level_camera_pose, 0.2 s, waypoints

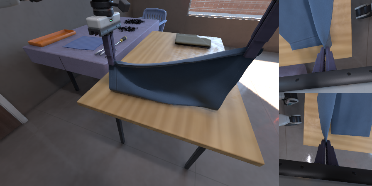R 294 132 308, 1 100 1, 37 -2 93, 4. L -115 238 460, 0 100 0, -37 0 -93, 4. Base. Head 11 42. Camera 388, 0 67 74, 100 0 0
R574533327501600501537498593004 L471559365500600500463500407004 B500500500 E500500

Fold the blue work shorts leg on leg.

R573533325501600501536498593006 L471559363500600500463500407000 B506500501
